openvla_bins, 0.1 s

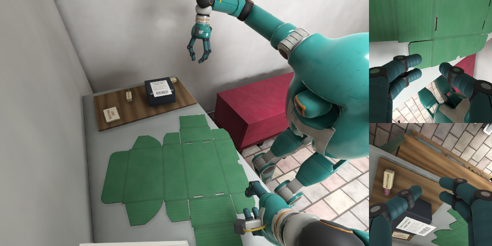R 62 -304 852, -9 82 57, 83 38 -42, 24, tips 0 -21 146, 12 20 147, -12 20 147. L 165 199 450, -6 17 98, -9 -98 16, 24, tips 0 21 145, 12 -20 146, -12 -20 146. Base. Camera 530, 0 -72 -70

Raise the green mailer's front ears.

126 136 127 124 115 121 48 128 128 128 128 128 128 128 128 128 128 128 128 128 128 128 49 128 128 128 128 128 128 128 128 128 128 128 128
